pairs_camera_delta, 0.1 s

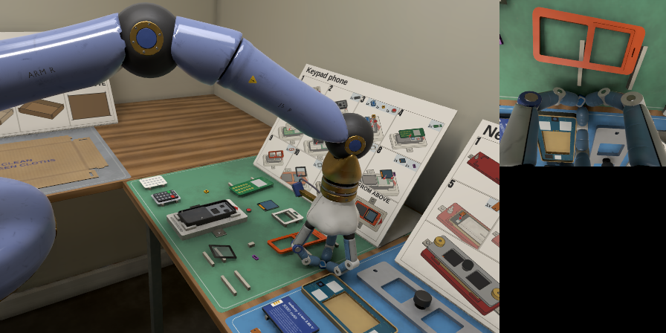R 135 179 731, -7 90 43, 99 1 15, 14, tips 0 -16 132, 12 7 133, -14 7 133. Camera 1293, 7 -90 -44

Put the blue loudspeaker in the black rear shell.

position x=+1 y=-7 z=-3 grip=-14 thumb thumb_x=+0 thumb_y=+3 thumb_z=-2 index index_x=-5 index_y=-3 index_z=-4 middle middle_x=+5 middle_y=-3 middle_z=-3
